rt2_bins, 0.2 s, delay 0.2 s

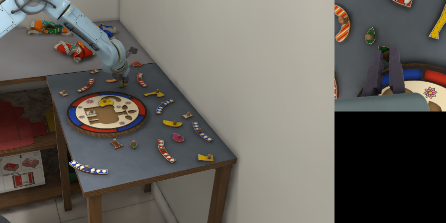R 728 117 71, 41 41 -81, 70 -71 0, 10. Base. Camera 292 -1278 831, 35 77 -53, 92 -38 6

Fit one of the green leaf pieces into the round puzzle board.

0 116 94 128 128 127 114 255 128 128 128
